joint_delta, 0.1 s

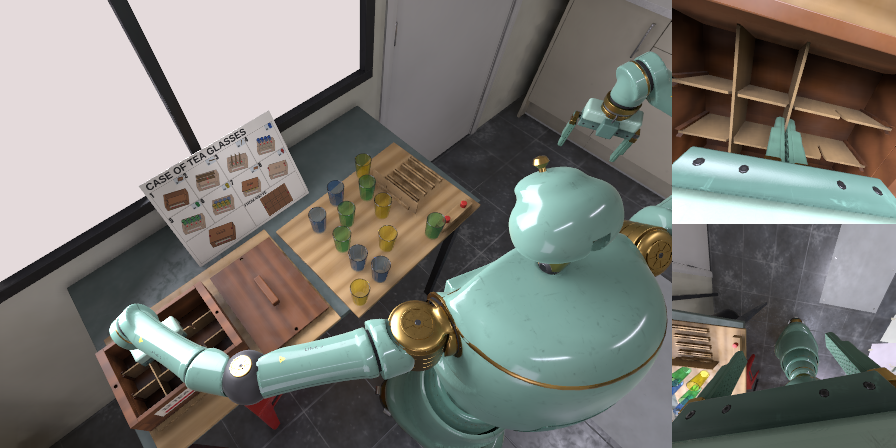R joints 144 78 -102 122 -122 145 -142, 341 -361 317, 1 0 -100, -74 -67 -1, 110. L joints 89 87 -95 47 128 -94 7, 313 761 74, 0 0 -100, 33 -94 0, 2. Torso joints 304. Base. Camera -73 417 1066, 50 -14 -85, -35 -94 -5

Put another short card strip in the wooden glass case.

R500499500500500500500500 L489496495496505516491498 B500500500
